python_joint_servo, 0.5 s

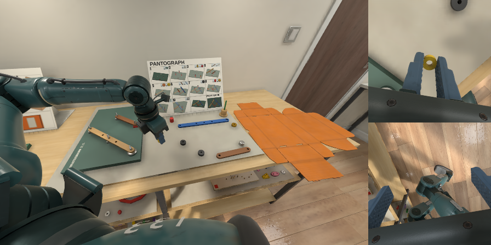R joints 85 109 -73 131 -81 98 -100, 248 -431 112, 0 0 -100, -84 -55 0, 110. L joints 111 70 -107 131 91 -79 36, 371 249 86, 16 -8 -98, -41 -91 0, 18. Torso joints 307. Base. Camera 108 34 427, 72 31 -63, 40 -92 0
right.servo_j([1.489, 1.909, -1.282, 2.290, -1.407, 1.708, -1.754])
right.gripper.move(0.110)
left.servo_j([1.936, 1.221, -1.866, 2.282, 1.591, -1.380, 0.630])
left.gripper.move(0.018)
torso.move(0.307)
base.move(0.000, 0.000, 0.000)

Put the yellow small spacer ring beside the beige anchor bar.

right.servo_j([1.488, 1.907, -1.283, 2.289, -1.409, 1.709, -1.753])
left.servo_j([1.969, 1.650, -1.808, 2.383, 1.612, -1.538, 0.316])
left.gripper.move(0.010)
